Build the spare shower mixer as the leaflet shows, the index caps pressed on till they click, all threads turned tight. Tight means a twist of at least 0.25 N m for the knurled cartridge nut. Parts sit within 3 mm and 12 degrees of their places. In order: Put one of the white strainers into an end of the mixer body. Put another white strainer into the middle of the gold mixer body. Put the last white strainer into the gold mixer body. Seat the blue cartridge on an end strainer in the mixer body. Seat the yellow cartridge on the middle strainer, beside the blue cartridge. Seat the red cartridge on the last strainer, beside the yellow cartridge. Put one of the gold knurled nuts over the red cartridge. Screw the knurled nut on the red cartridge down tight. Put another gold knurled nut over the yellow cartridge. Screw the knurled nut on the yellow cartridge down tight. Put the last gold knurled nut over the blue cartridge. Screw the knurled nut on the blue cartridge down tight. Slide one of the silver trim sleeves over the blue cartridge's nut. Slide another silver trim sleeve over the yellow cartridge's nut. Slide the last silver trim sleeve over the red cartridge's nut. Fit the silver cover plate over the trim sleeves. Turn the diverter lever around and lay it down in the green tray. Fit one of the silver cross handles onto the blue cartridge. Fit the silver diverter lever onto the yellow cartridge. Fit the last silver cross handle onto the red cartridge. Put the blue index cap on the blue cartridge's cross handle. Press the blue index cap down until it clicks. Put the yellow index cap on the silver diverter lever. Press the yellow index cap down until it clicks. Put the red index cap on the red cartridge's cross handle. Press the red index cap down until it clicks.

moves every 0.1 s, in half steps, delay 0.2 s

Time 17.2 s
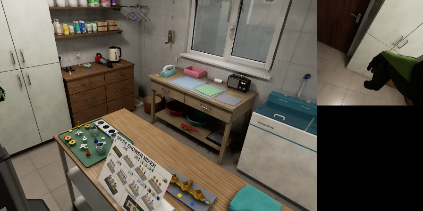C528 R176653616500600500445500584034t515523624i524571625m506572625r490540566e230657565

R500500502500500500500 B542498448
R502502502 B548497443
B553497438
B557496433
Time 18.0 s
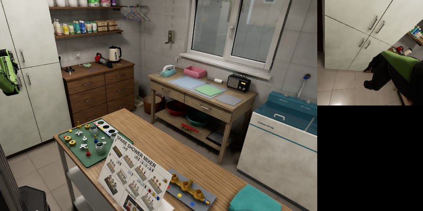C528 R203654664500600500476500597034t515523624i524571625m506572625r490540566e237657597

B569495419
B569494417
B569494417
B568494419
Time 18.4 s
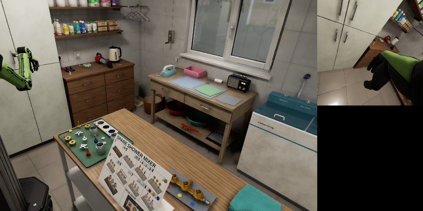C528 R232653691500600500500500600034t515523624i524571625m506572625r490540566e249657618

B567495422
B564495425
B562495426
B558495430
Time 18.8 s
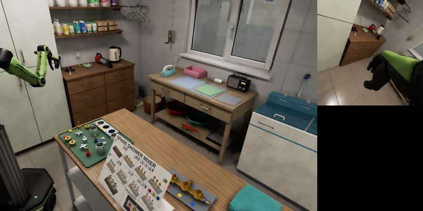C528 R268654711500600500525500597034t515523624i524571625m506572625r490540566e266657636

B554496437
B549496443
B545497448
B539497455
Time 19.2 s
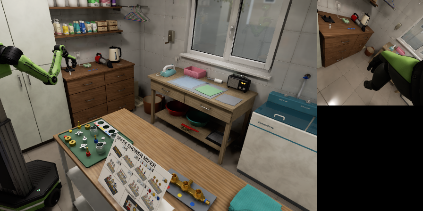C528 R302654721500600500545500589034t515523624i524571625m506572625r490540566e284657648

B533498462
R498498498 B527498470
B522499479
B515499486
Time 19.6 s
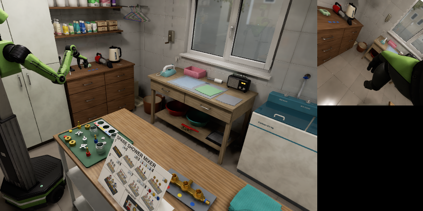C528 R327654722500600500558500581034t515523624i524571625m506572625r490540566e297657653

B508499493
R498498498
hold
R498498498
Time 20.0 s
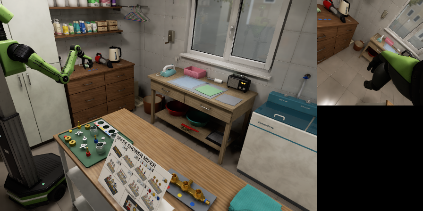C528 R335654724500600500562500578034t515523624i524571625m506572625r490540566e302657656

hold
hold
hold
hold
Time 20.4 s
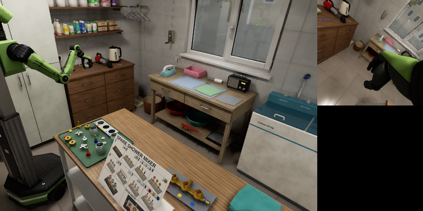C528 R335653723500600500562500578034t515523624i524571625m506572625r490540566e302657656

hold
hold
hold
B501500500
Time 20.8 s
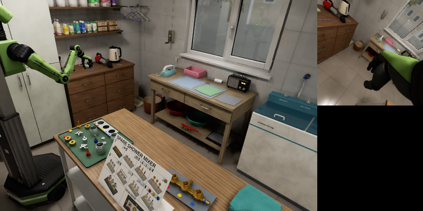C528 R335653723500600500562500578034t515523624i524571625m506572625r490540566e302657656

B503500499
B508500497
B512500495
B517500496
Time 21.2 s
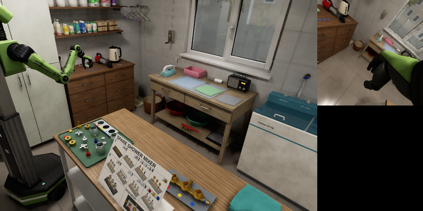C528 R336653723500600500563500578034t515523624i524571625m506572625r490540566e303657656

B521500496
B525500495
B529500493
B533500491
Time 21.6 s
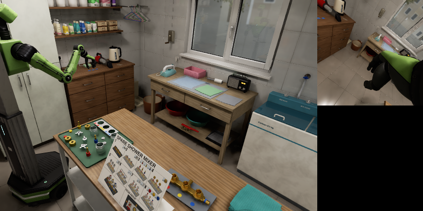C528 R343653726500600500565500576034t515523624i524571625m506572625r490540566e307657660

B537500489
B541500487
B544500486
B548500483
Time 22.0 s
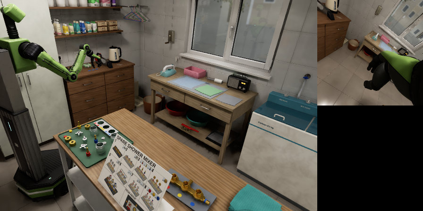C528 R355653734500600500569500573034t515523624i524571625m506572625r490540566e316657668

B551500480
R502500500 B554500478
B557500476
B560500473
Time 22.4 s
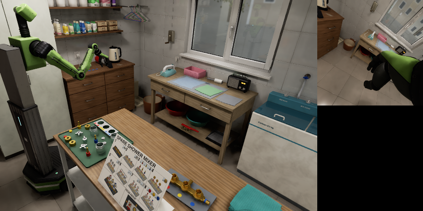C528 R372653744500600500573500568034t515523624i524571625m506572625r490540566e329657681

B562500471
B565499469
B568499467
B570499466
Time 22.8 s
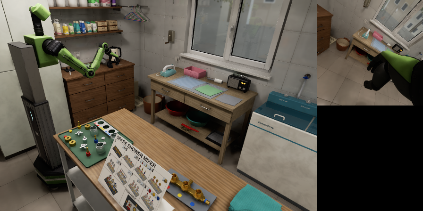C528 R395653755500600500578500562034t515523624i524571625m506572625r490540566e346657695

B571499466
B572498464
R500500498 B574498464
B574498465
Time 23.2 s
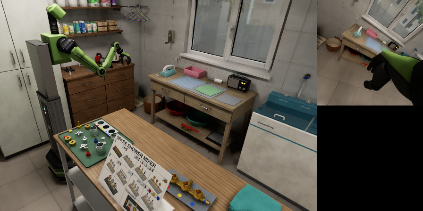C528 R423653764500600500584500554034t515523624i524571625m506572625r490540566e367657709

B575498465
B576498464
B577498465
B577498464
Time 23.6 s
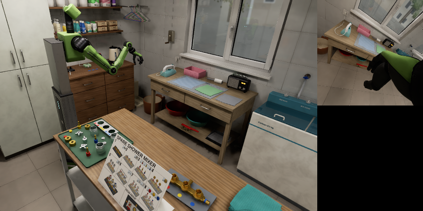C528 R453653770500600500589500545034t515523624i524571625m506572625r490540566e392657721

B575498464
B575497464
B575497465
B574498467
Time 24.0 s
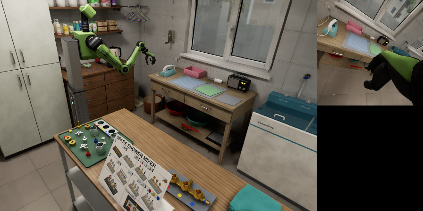C528 R484654774500600500594500535034t515523624i524571625m506572625r490540566e418657732

B572498469
B570498467
B568498468
B567498469
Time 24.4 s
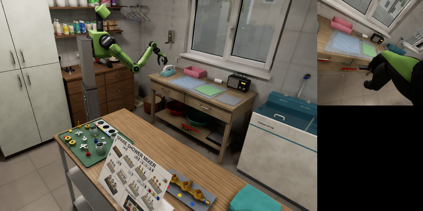C528 R515654775500600500597500525034t515523624i524571625m506572625r490540566e445657739

B565498470
B562498472
B560498473
B557498474
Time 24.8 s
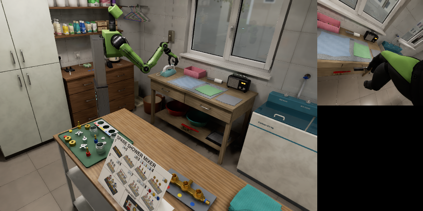C528 R542654772500600500599500516034t515523624i524571625m506572625r490540566e469657743

B554498476
B551499479
B548499480
B543499480
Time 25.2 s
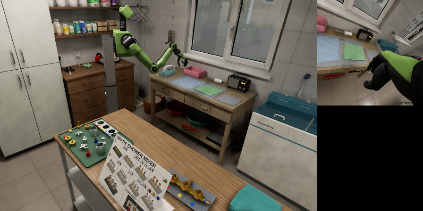C528 R565654767500600500600500508034t515523624i524571625m506572625r490540566e491657745

B540499481
R496498500 B536499484
B532499486
B528499488
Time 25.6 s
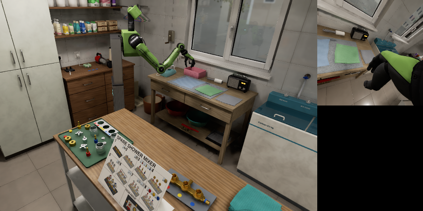C528 R582654763500600500600500502034t515523624i524571625m506572625r490540566e508657745

B525499490
B520499492
B515500494
B511500495
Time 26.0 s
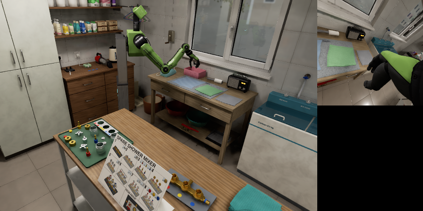C528 R593654760500600500600500499034t515523624i524571625m506572625r490540566e518657745

B507500495
B503500496
B503500494
B505499488
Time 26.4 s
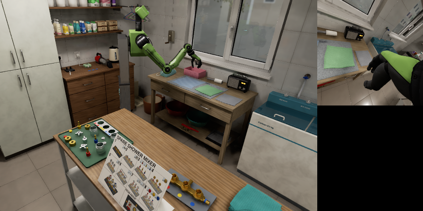C528 R597654760500600500600500498034t515523624i524571625m506572625r490540566e523657745

B509499480
B514499472
R502502498 B518499466
B521499459
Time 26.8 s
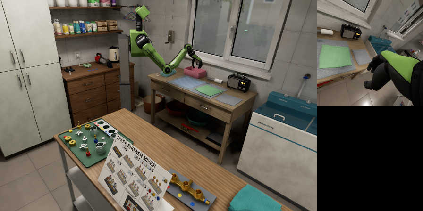C528 R598653753500600500600500493034t515523624i524571625m506572625r490540566e524657742

B524499453
B527498446
R500500498 B530498440
B533498436
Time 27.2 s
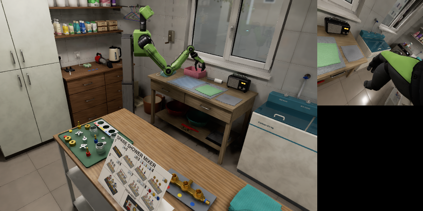C528 R602653733500600500598500480034t515523624i524571625m506572625r490540566e527657733

B535498432
B537497426
R500500498 B538497422
B540497420
